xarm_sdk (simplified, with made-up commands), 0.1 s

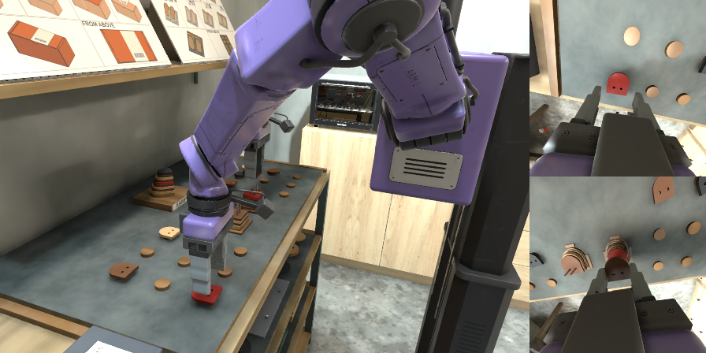R 424 -36 117, 0 0 -100, 0 -100 0, 41. L 361 342 65, 1 0 -100, 7 -100 0, 58. Base. Camera 120 809 443, 29 -89 -36, -95 -32 4
right.set_servo_cartesian([424.2, -36.0, 116.8, -179.9, -0.1, 0.0])
right.set_gripper_position(375)
left.set_servo_cartesian([360.6, 341.8, 65.2, 179.9, -0.3, 4.0])
left.set_gripper_position(526)
base.move(0.0, 0.0, 0.0)

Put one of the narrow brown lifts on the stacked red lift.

right.set_servo_cartesian([418.1, -35.6, 100.7, -180.3, 0.1, -0.9])
right.set_gripper_position(351)
left.set_servo_cartesian([361.0, 342.9, 57.0, 179.9, -0.3, 4.0])
